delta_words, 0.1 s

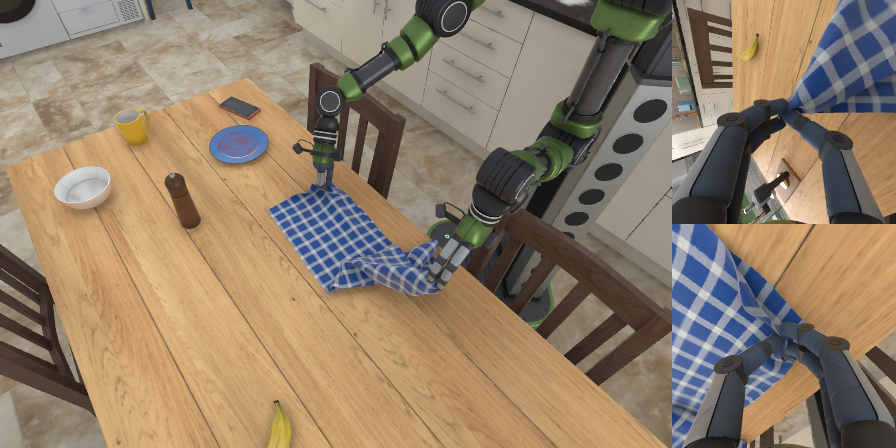R -33 840 845, -2 100 2, 20 -1 98, 0, tips 0 -8 146, 12 5 147, -12 5 146. L 202 695 438, -53 66 -53, 42 75 51, 0, tips 0 7 145, 12 -4 146, -12 -4 147. Camera 1640, 0 77 64, 100 0 0

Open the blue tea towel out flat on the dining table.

R right 2 up 33t500519490i500485493m500486494 L right 1 up 32t500474484i500517490m500522488
